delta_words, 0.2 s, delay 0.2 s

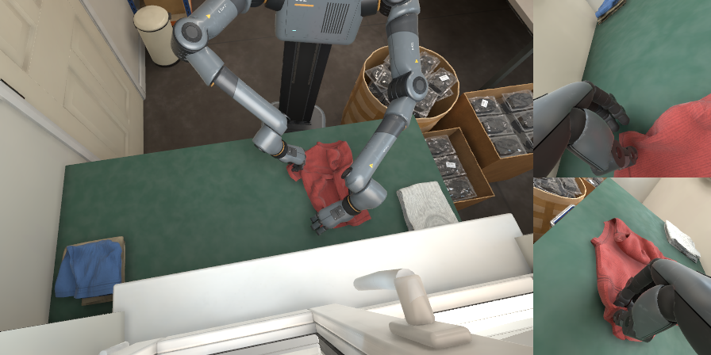R 110 950 449, -1 100 0, 100 1 -4, 0, tips 17 44 121, 24 56 124, 6 55 123, -13 51 121. L 210 947 224, -2 100 -1, 89 2 45, 32, tips 17 -25 123, 26 -73 125, 6 -73 124, -15 -73 121. Base. Camera 974, 1 93 38, 100 -1 0

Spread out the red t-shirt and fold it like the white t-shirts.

R right 0t505527485i498481492m500491496r500500500 L left 1 down 3 away 1 cw 1 open 4t499504500i500500500m500500500r500500500 B500500500
